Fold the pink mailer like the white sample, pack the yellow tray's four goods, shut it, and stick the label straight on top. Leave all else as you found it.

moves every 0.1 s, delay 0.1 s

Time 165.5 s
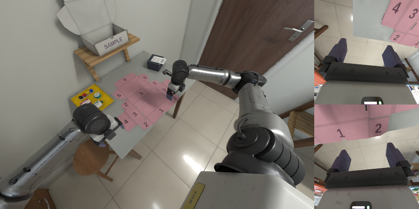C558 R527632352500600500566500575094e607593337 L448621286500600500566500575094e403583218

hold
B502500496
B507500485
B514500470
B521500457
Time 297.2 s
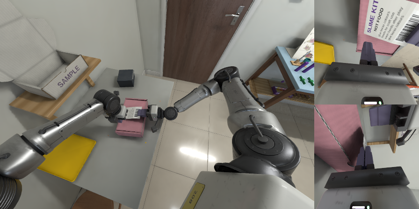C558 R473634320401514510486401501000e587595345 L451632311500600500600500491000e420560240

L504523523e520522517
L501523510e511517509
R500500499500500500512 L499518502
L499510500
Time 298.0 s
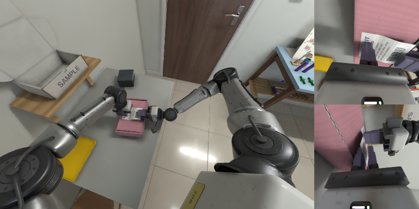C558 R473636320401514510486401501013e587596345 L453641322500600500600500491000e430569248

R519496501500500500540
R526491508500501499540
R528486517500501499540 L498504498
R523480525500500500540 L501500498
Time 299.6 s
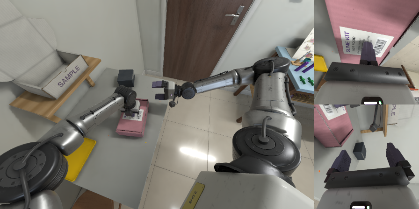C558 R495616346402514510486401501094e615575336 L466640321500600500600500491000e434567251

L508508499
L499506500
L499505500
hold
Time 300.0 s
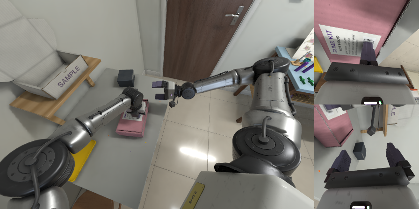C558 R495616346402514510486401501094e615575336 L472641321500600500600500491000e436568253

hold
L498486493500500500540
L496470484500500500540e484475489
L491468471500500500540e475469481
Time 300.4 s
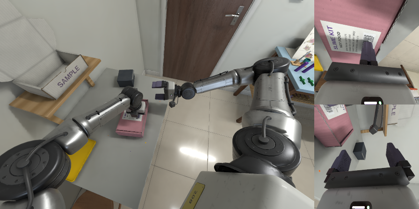C558 R496616346402514510486401501094e614575336 L472637318500600500600500491000e435566252

L489477459500500500540e470472475
L489482453499500500540e469475471
L489483452499500500540e471477470
L489483454500500499540e472480468
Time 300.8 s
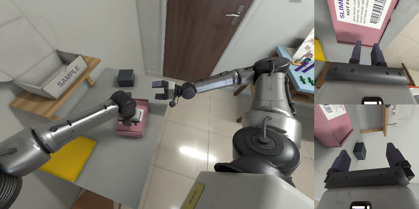C558 R495616345402514510486401501094e615575336 L468627301499600500600501491033e423553242

L488483454500500499540e474480466
L488484452499500500540
L489485455499500500539
L494490473
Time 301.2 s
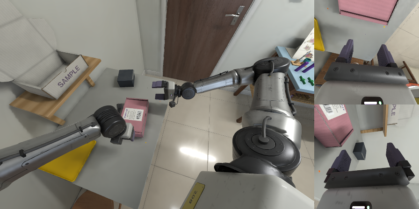C558 R495616345402514510486401501094e615575336 L463620281500600500600500491069e412545227

L498496491
hold
hold
hold
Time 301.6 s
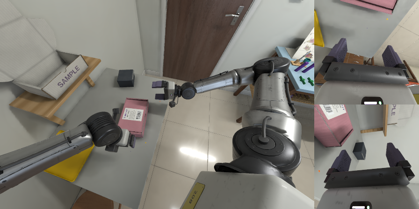C558 R495616346402514510486401501094e615575336 L462618276500600500600500491094e408543222

hold
hold
hold
hold
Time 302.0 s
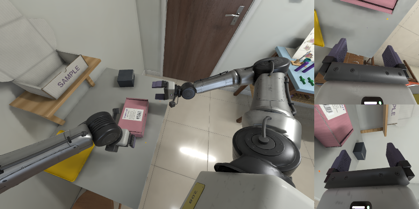C558 R495616346402514510486401501094e615575336 L462618276500600500600500491094e408543222

hold
hold
hold
hold
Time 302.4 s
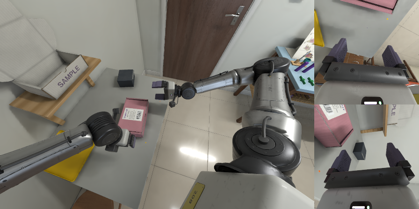C558 R495616346402514510486401501094e615575336 L462618276500600500600500491094e408543222

hold
hold
hold
hold
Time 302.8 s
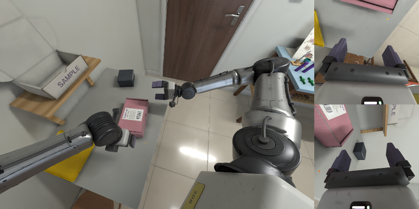C558 R495616346402514510486401501094e615575336 L462618276500600500600500491094e408543222

done
